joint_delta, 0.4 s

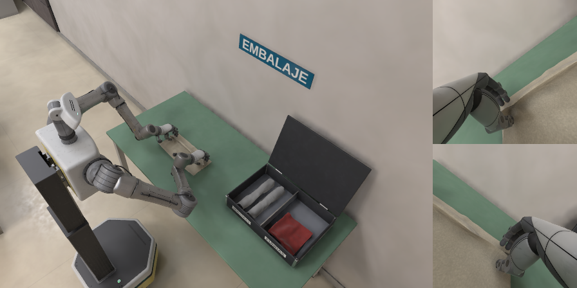R joints 39 41 -72 95 -8 -58 90, 684 -152 28, 30 1 -95, 95 1 30, 30, tips 15 28 134, 25 74 135, 7 74 136, -11 75 131. L joints 68 41 -114 97 -2 -61 127, 681 131 29, 30 0 -95, -95 -1 -30, 30, tips 15 -28 134, 25 -73 135, 7 -74 135, -11 -74 132. Torso joints 792. Base. Camera -143 -1110 1603, 47 47 -75, 72 -69 2

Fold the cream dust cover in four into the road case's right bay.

R571522504538676458426507t499496500i500504500m500504500r500504500 L578521496532652558430506t499504500i500496500m500496500r500496500 T501 B500500500
